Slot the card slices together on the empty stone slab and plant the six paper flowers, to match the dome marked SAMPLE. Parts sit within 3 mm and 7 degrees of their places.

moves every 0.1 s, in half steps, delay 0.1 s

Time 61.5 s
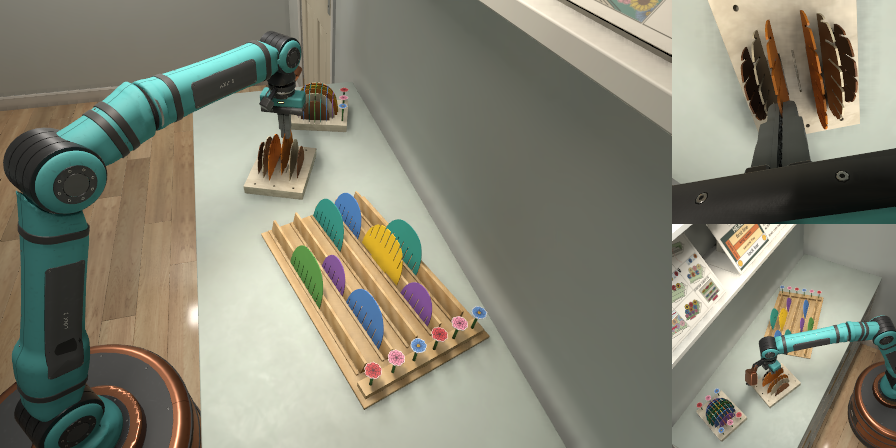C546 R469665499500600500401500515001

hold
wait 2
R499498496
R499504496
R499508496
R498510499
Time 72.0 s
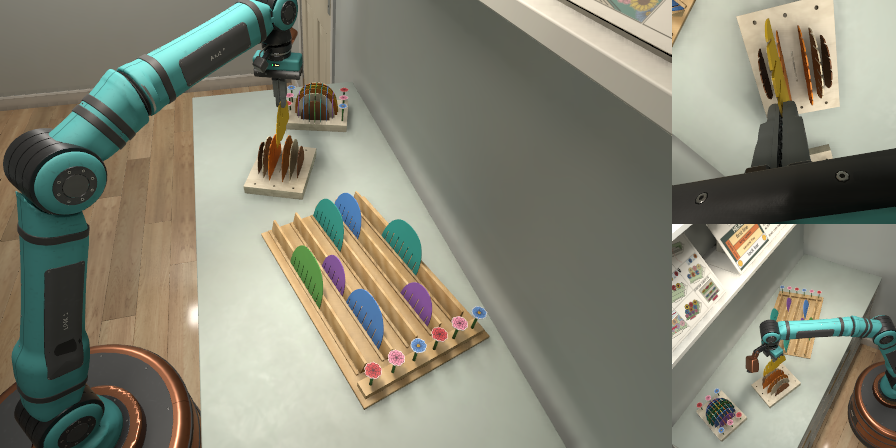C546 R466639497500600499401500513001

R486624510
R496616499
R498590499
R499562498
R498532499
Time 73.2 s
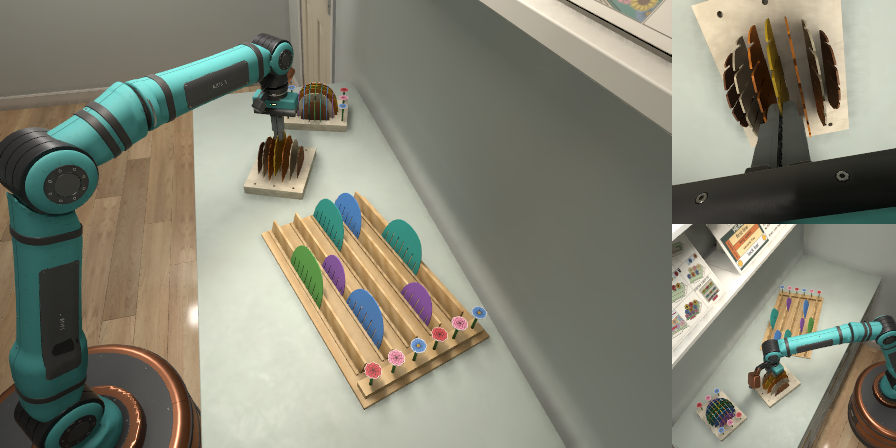C546 R464665500500600500401500514001

R499510498
R497510497
R497510497
R498510499
R499508498
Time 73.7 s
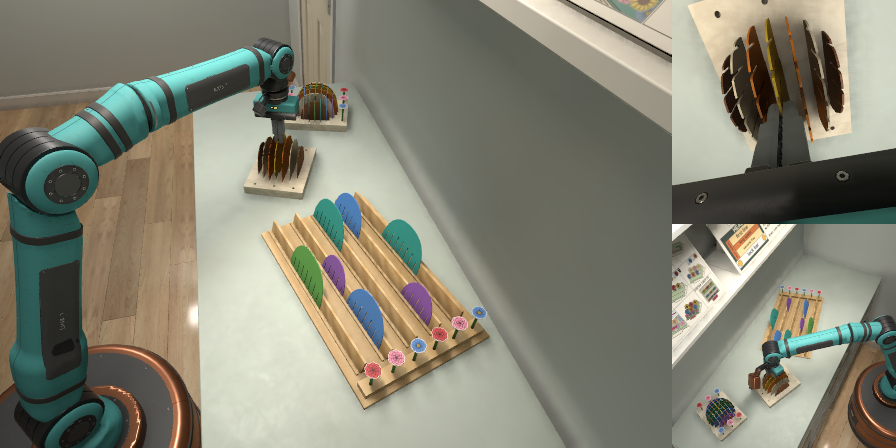C546 R464668499500600500401500515001

R499506498
hold
hold
R498498499500500500510
R498498499500500500508
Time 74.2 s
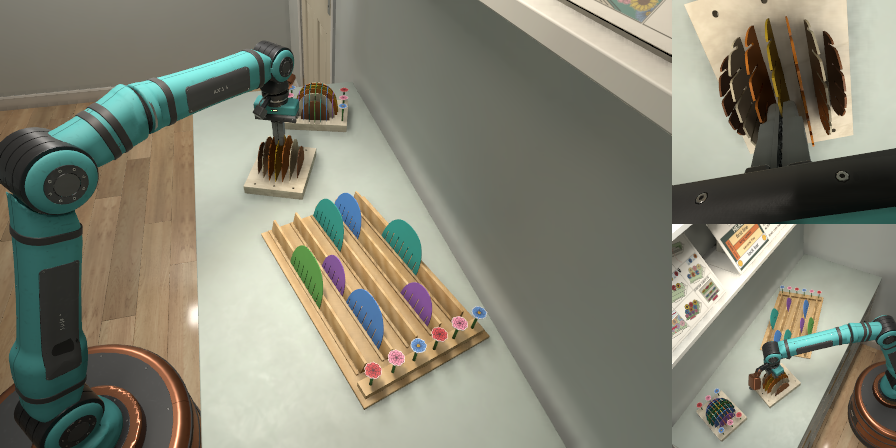C546 R464670499500600500401500515001

hold
hold
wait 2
R499482496
R499464496
R500432492
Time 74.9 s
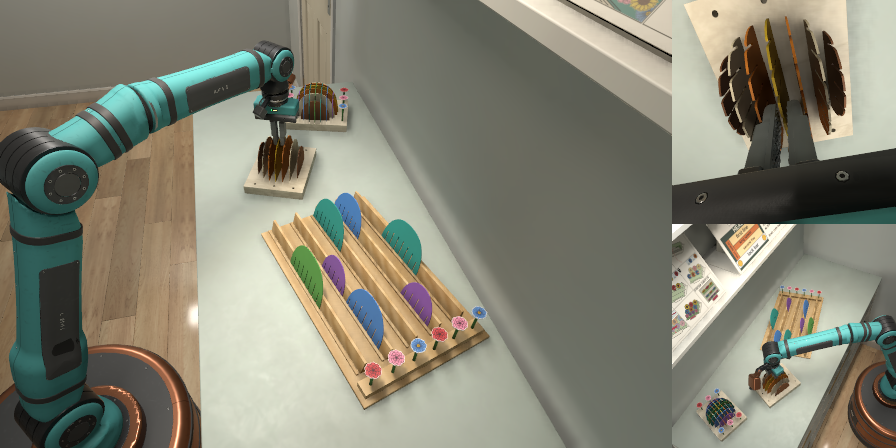C546 R464669499500600500401500514009

R504408482500498500500
R511398456501492504500
R522404426502486506500
R531426397500480508500
R539450380500476508516
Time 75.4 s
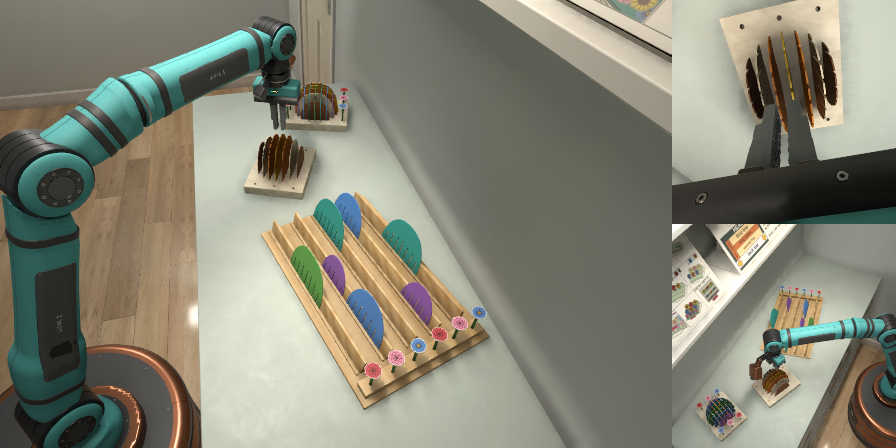C546 R466652492498600500401498510009

R541470371498476509500
R542482367501476510500
R541492365499476511500
R543496363499474511500
R543500363498474509500
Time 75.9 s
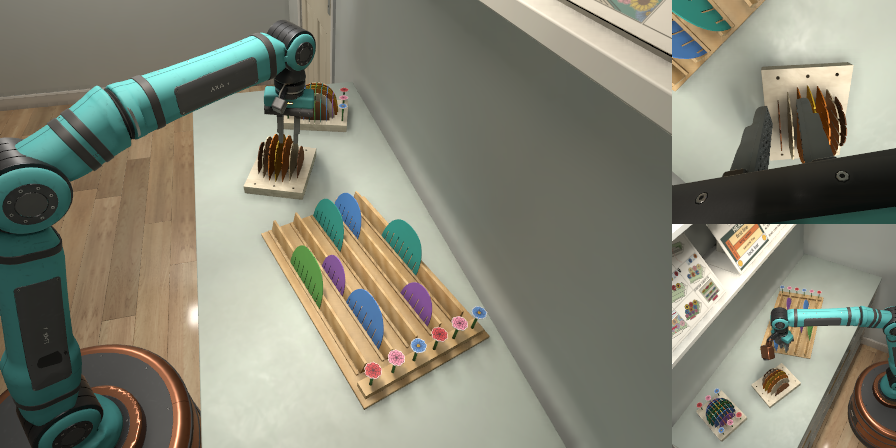C546 R475647467491600500401491493025

R543500363498472509500
R543502363496474509500
R543502363496474509500
R543504363496474509500
R543506363496474509500
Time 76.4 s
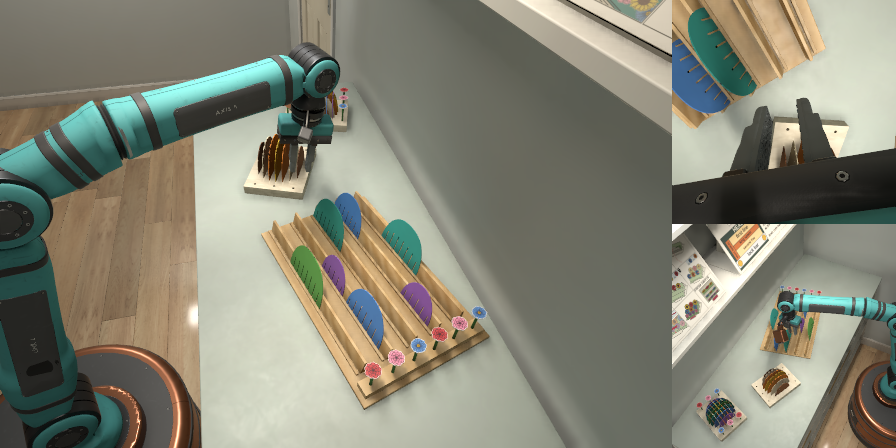C546 R484648440485599496404485475025

R540512361494474510500
R539518364494476510500
R533532365494476508500
R529544373496478507500
R517560392495482505500
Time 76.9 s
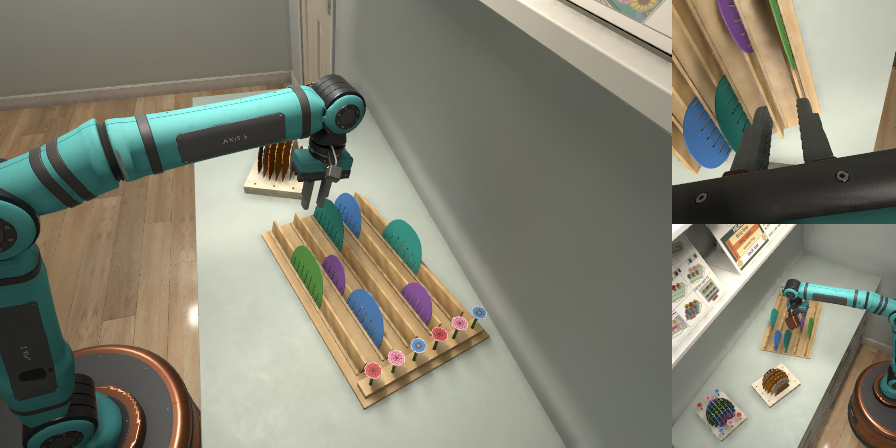C546 R492652413480598491412478459025

R507568416497486505500
R498562447
R496546470
R496526486
hold
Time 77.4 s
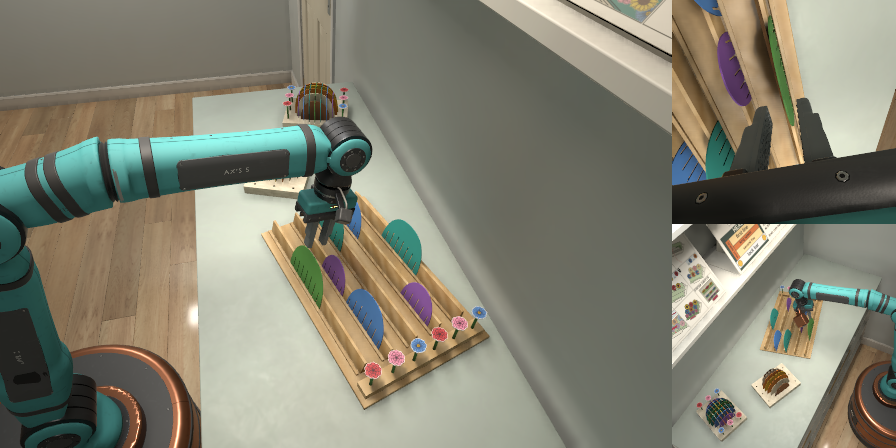C546 R493664399478597488416475452025

hold
hold
hold
R495512497
R490526494
R488536493
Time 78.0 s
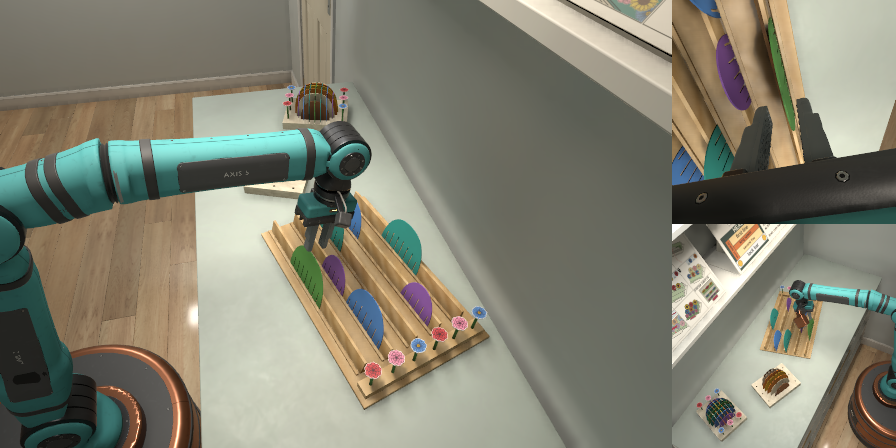C546 R493666399478597488416475452025

R488536493
R490528494
R493520496
R495510497
hold
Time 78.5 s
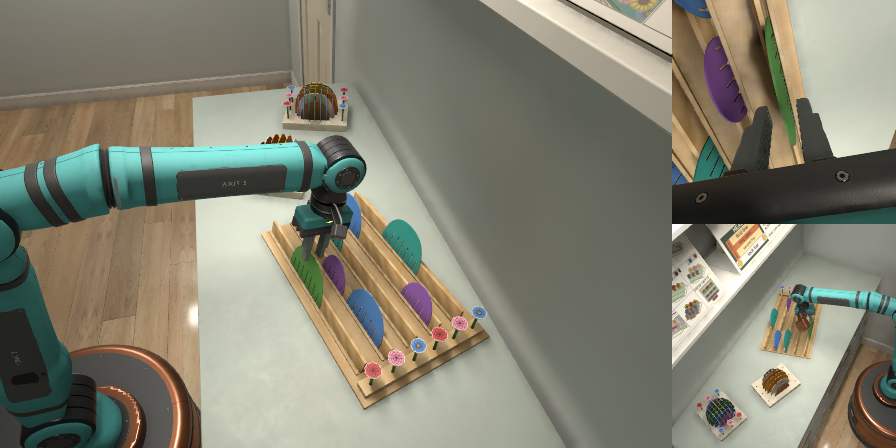C546 R491672398478597488416475452025

hold
hold
R499498498500500500476
hold
hold
hold
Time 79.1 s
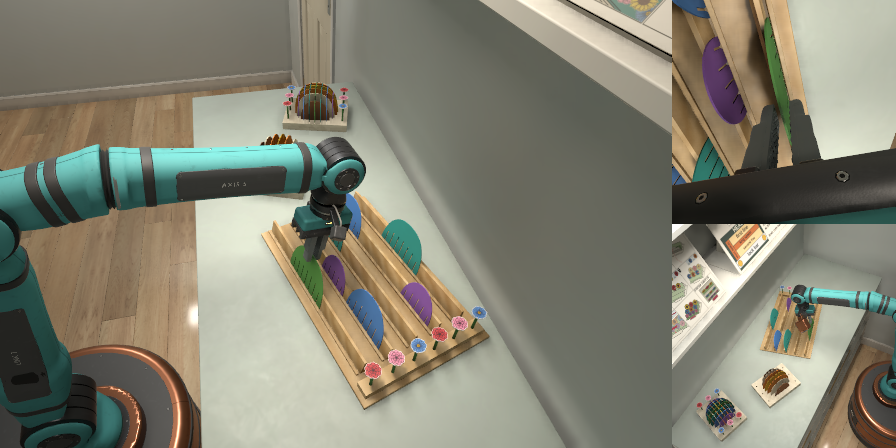C546 R491673398478597488416475452002

hold
R498498499
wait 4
R498500499
hold
hold
R500484500
R503466503
R510432506
R514404513
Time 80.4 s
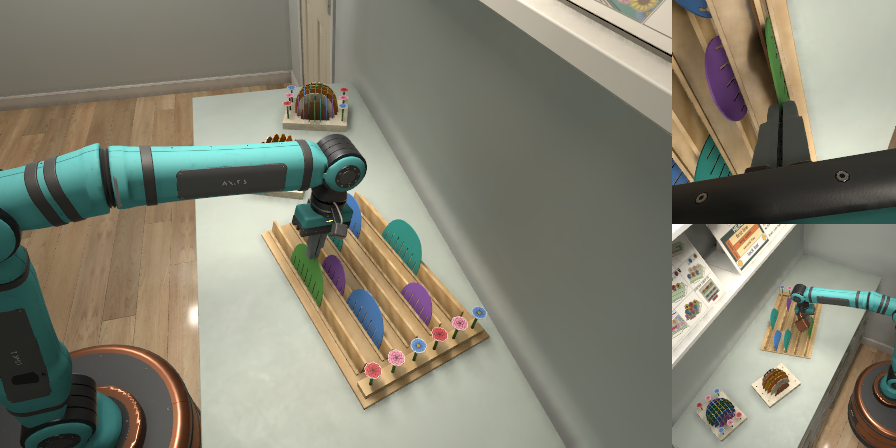C546 R491670398478597488416475453002

R510386530501494498500
R503382553501486496500
R490396581502476493500
R480414605504472493500
R470438622506468492500
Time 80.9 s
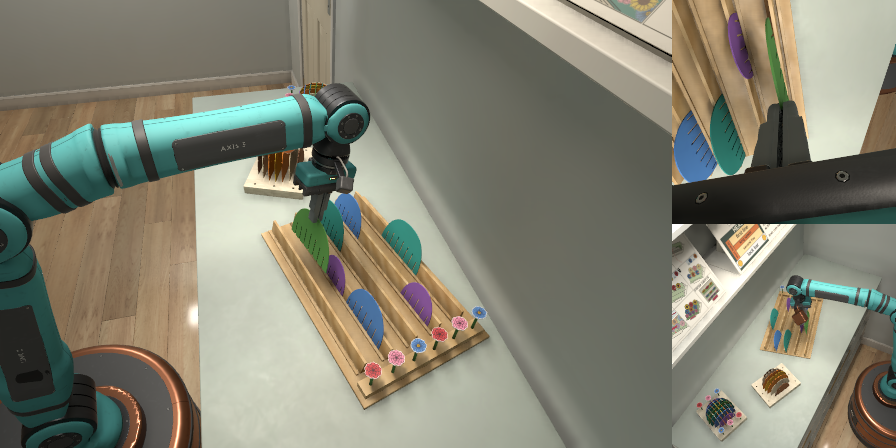C546 R493649407481597487419477446002

R462452630507466494500
R458464633507464494500
R454472634507464494500
R454476634509462494500
R454480634511462493500
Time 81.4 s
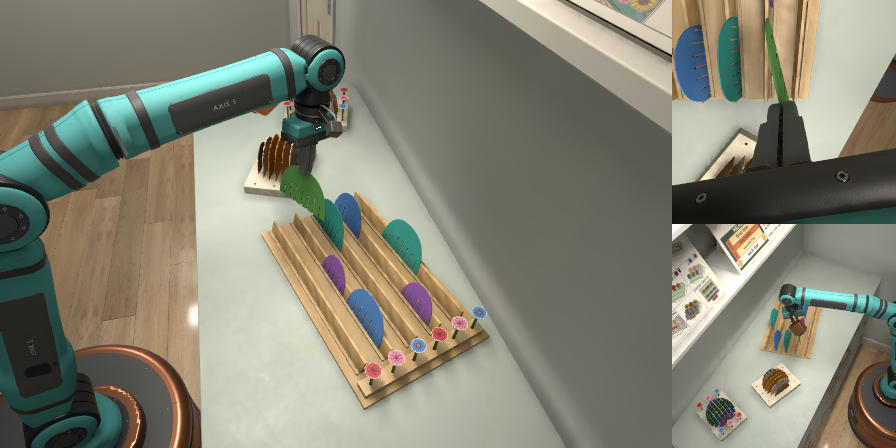C546 R485641434489599487434483427002

R454480634511462493500
R453482636511462495500
R453480636511462495500
R453482636511464495500
R453482636510464497500
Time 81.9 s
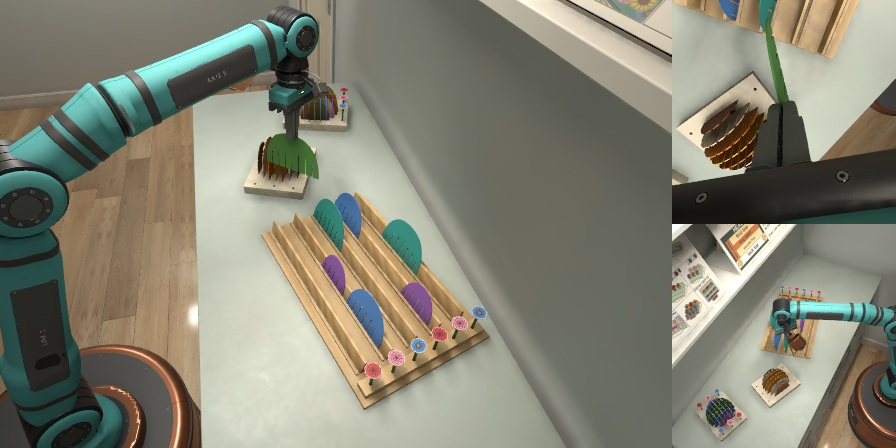C546 R477637461496600492455491411002

R451482635510464497500
R453488636510466497500
R452496632510468497500
R459514618510472497500
R463532596508476500500
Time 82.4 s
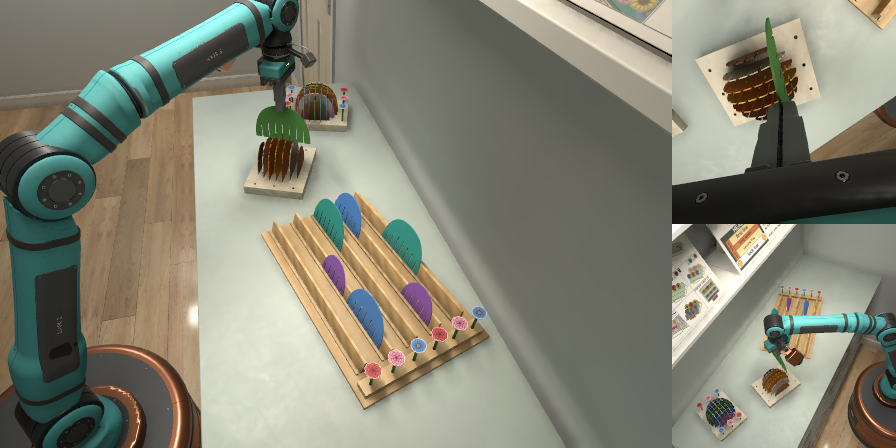C546 R468635489499600497477497403002

R475540562
R486536533
R493524512
hold
hold
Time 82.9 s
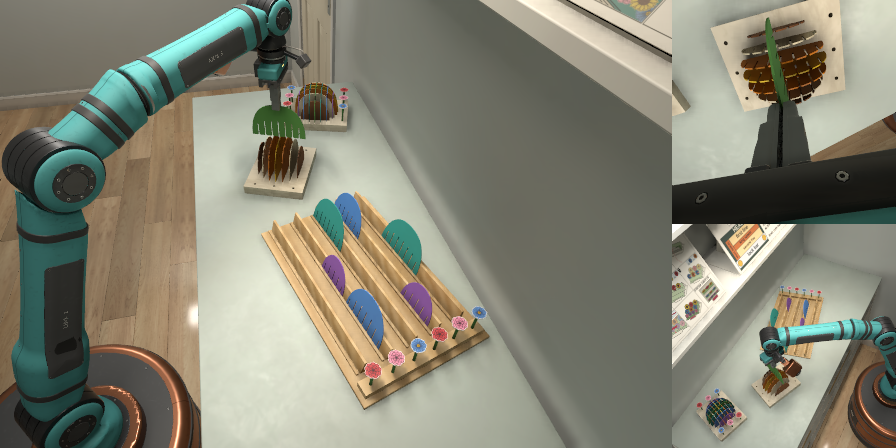C546 R464643500499600500485500401002

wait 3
R499496496
hold
hold
R499502498
R499510498498498501500
R499516498
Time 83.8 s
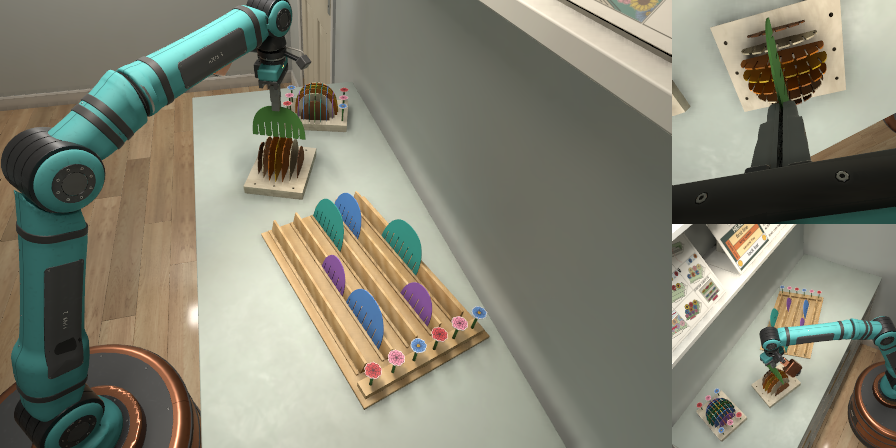C546 R464643500499600500485500401002

R499520498
R497520497
R497518497
R497518497
R499520498
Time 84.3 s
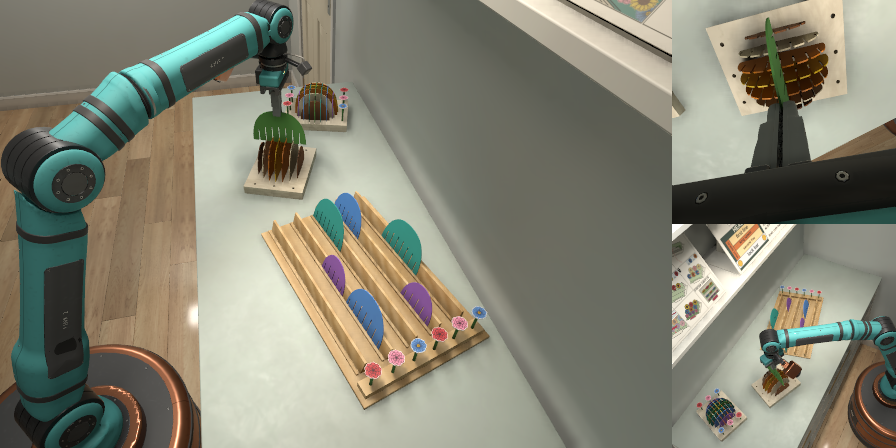C546 R464647500499600499486499401002

R499522498
R499522498
R498524499
R497526497
R498530499
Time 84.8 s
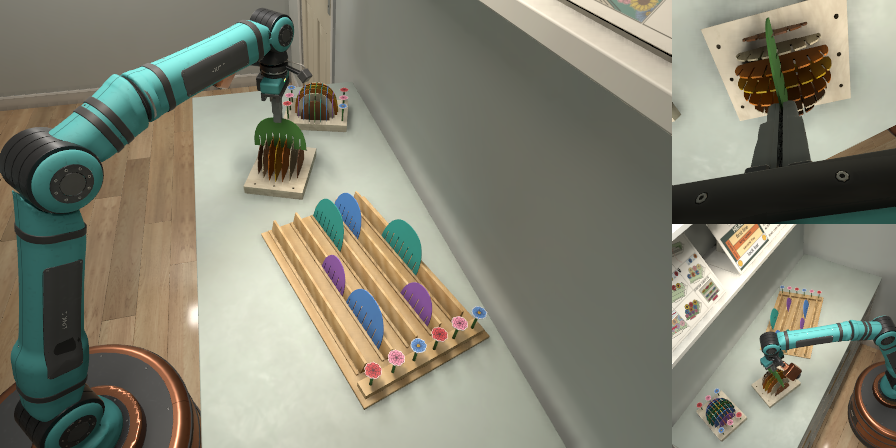C546 R464652500499600499486499401002

R498530499
R498532499
R498534499
R499534498
R499534496
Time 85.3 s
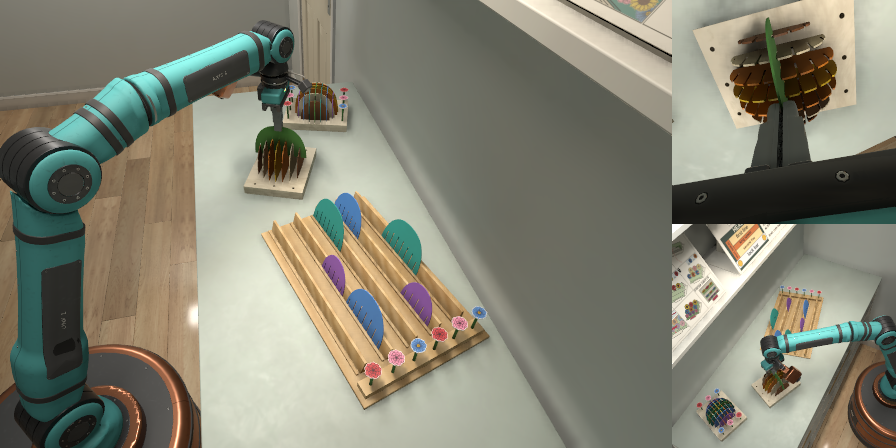C546 R464659500499600499486499401002

R499528496
R498522499
R498512499
hold
hold
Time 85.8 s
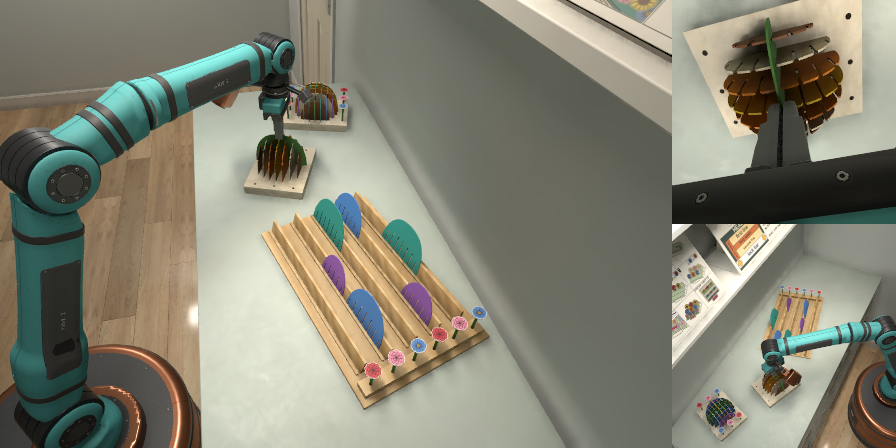C546 R464665500499600499486499401002

hold
R499496498500500500510
R498496499500500500507
hold
R497498497
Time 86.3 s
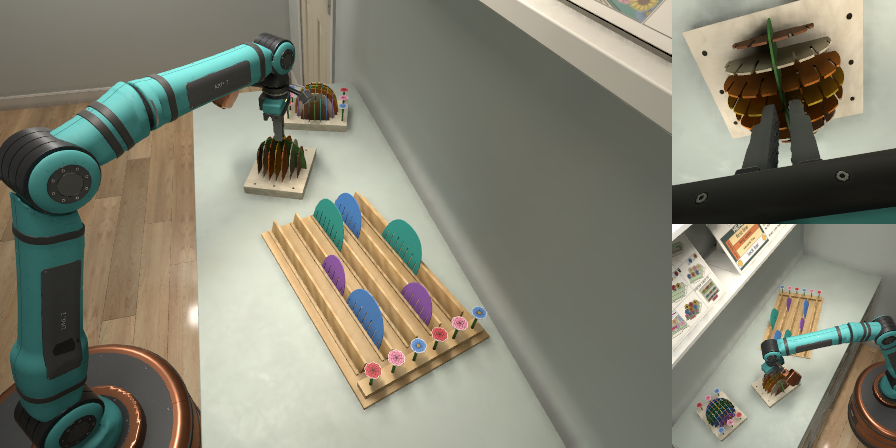C546 R464665500499600499486499401007

hold
hold
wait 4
R501482496500502500500
R507466488500506500500
R525448462496516499500
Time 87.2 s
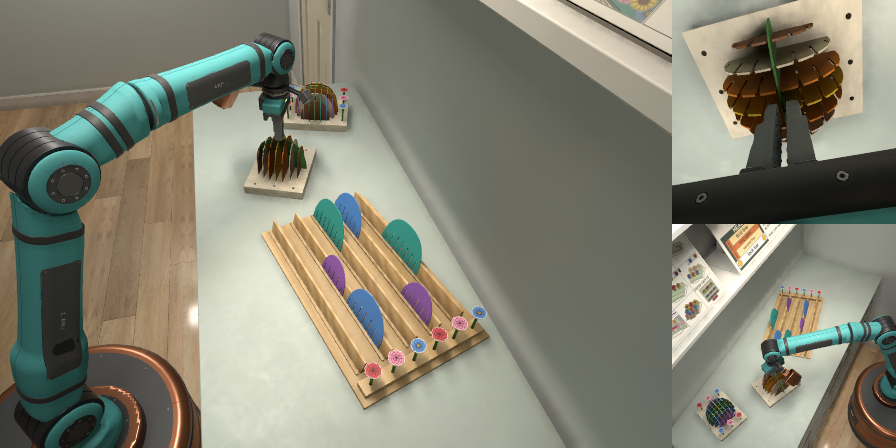C546 R464665499499600499486499401007

R545442435494528500517
R563452407490540503500
R574466394488546503500
R578482387487550505500
R578492389487550505500
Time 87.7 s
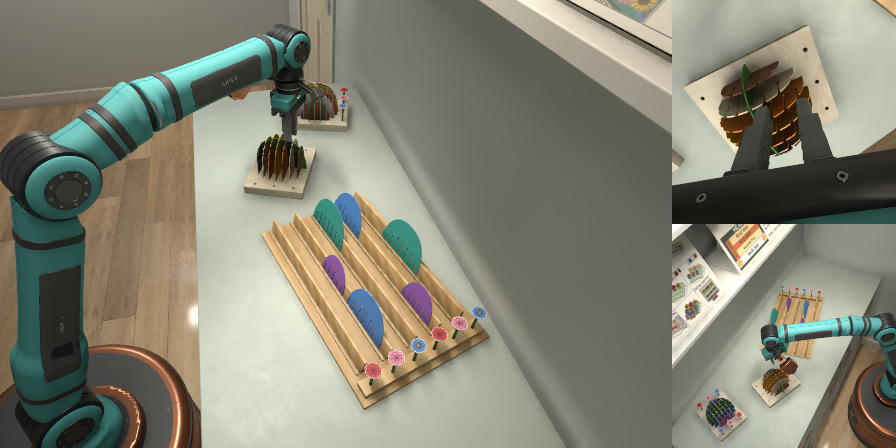C546 R475656485497600494464494407024

R576496389487550505500
R574498390487550505500
R574496390487550507500
R574498390489550507500
R576504387490548509500
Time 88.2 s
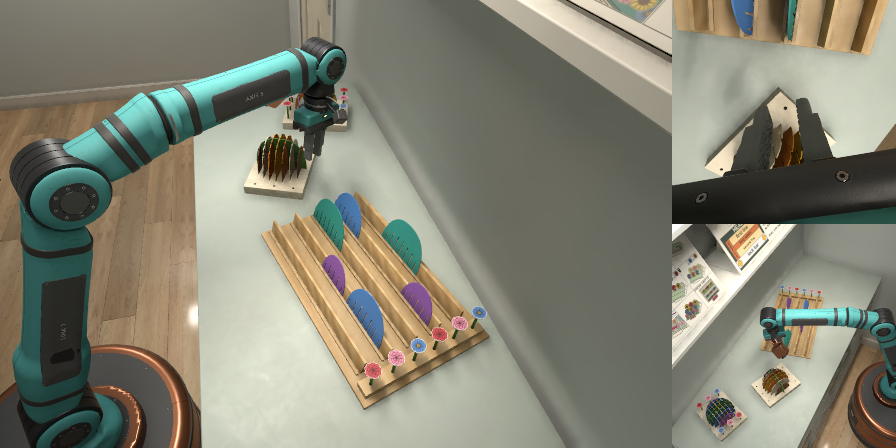C546 R490655463489599488435484426024

R574512388490548509500
R563530395492542508500
R550544408494536508500
R526546435495524503500
R510538460
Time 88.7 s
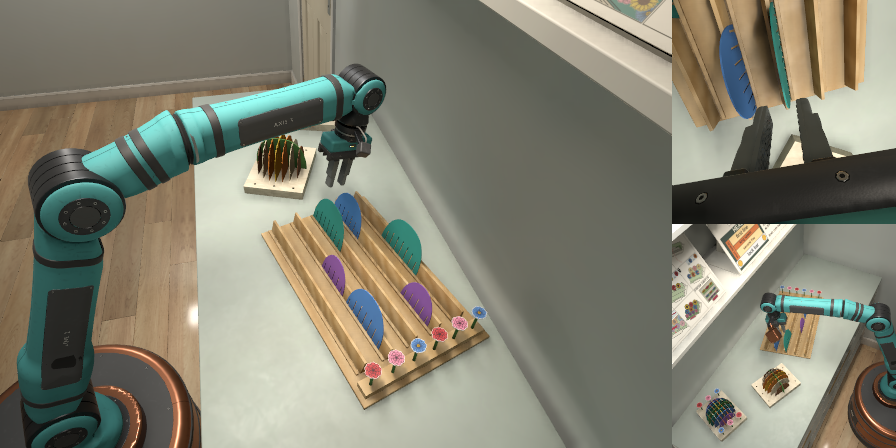C546 R504661443479597488417476450024

R499524482
R498510492500500500500
hold
hold
hold
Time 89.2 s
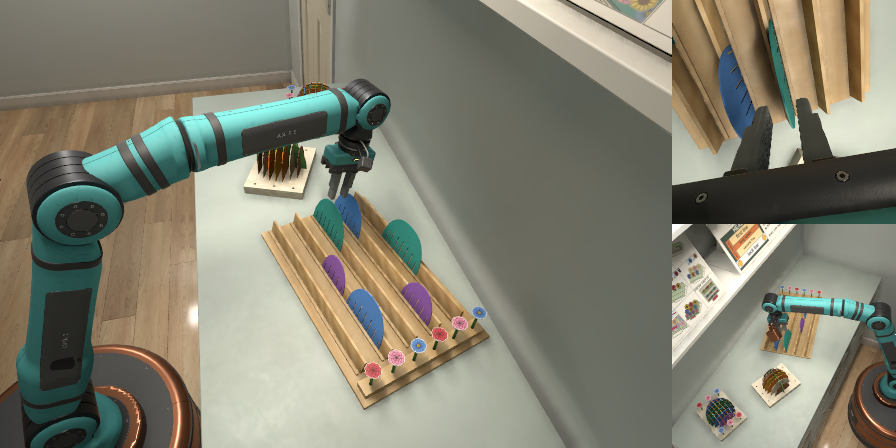C546 R505665439478597488415475453024

hold
R495512495
R492526494
R490536492
R490536492
R490528494
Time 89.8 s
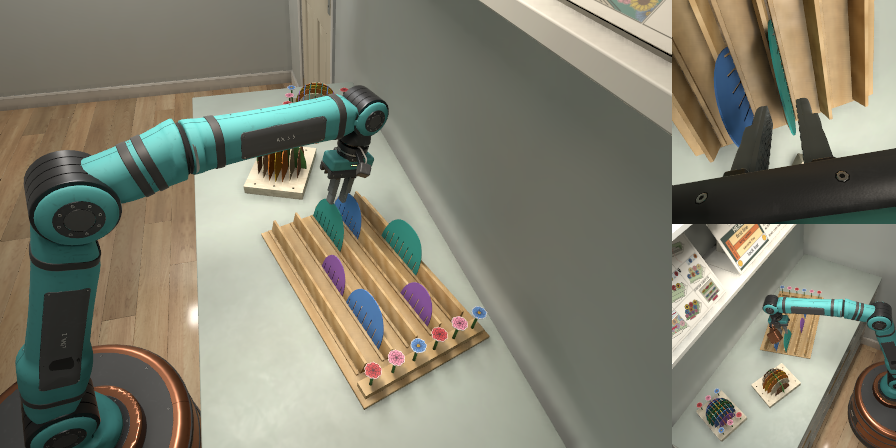C546 R504669439478597488416475453024

R492520494
hold
R497504497
hold
R498498499500500500476
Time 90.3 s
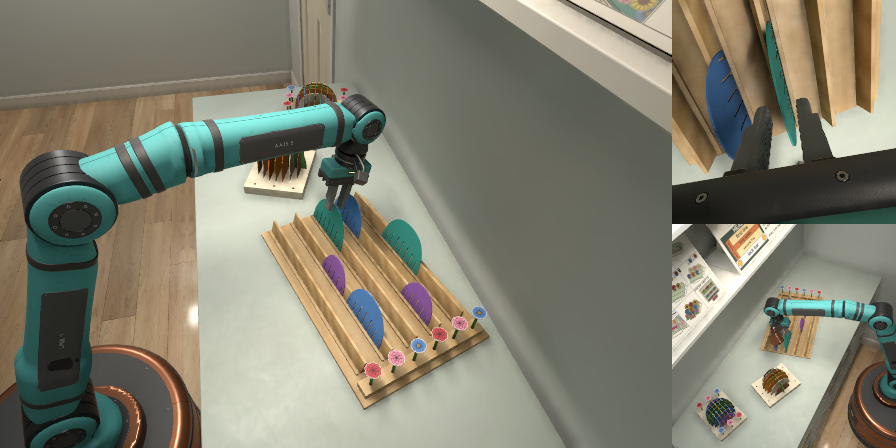C546 R503673438478597488416475453024

hold
hold
hold
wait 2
R500482500
R504460501
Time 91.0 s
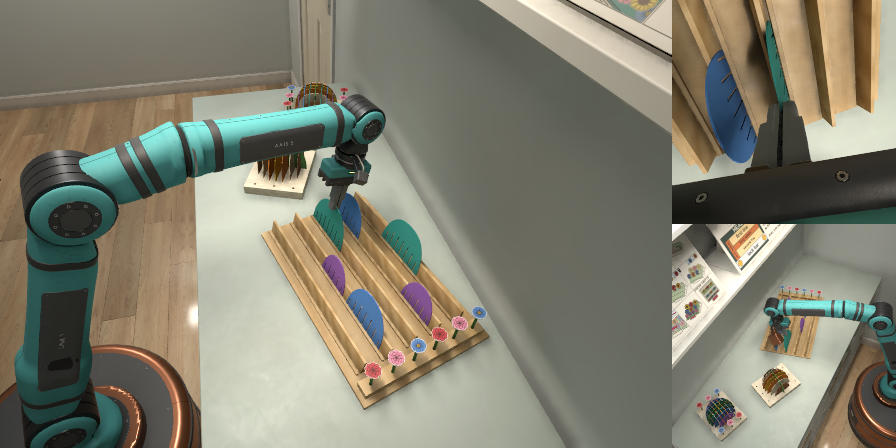C546 R503673438478597488416475453002

R510424506
R512396513501498498500
R500378531503486495500
R483378552504474493500
R457392573506460492500
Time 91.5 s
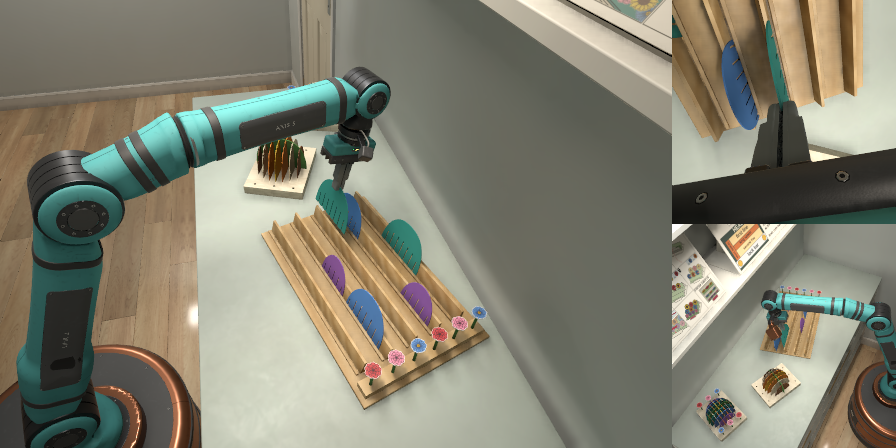C546 R504657441480597488417476450002

R438412588508454490500
R426434598510450489500
R421448599510450491500
R419460600510450491500
R419468600513450493500
